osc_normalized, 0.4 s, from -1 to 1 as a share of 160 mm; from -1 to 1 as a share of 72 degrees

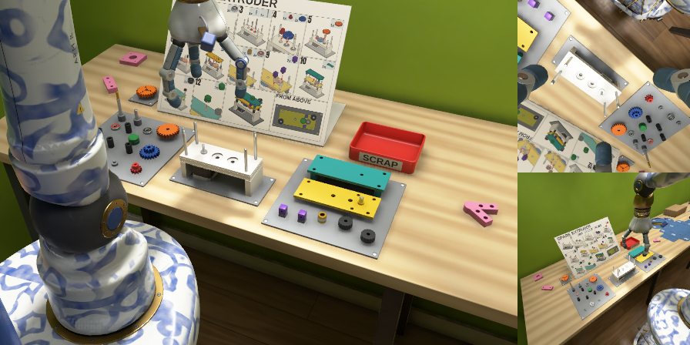R 383 -26 254, 0 0 -100, -6 100 0, 102, tips 0 -63 147, 50 28 147, -50 28 147. Base. Camera -343 -363 694, 75 25 -62, 31 -95 -1

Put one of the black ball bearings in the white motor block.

[0.095, 0.482, -0.361, 0.000, -0.002, 0.032, -0.01, 0.000, 0.063, 0.001, -0.071, -0.043, -0.037, 0.071, -0.043, -0.037, 0.000, 0.000, 0.000]
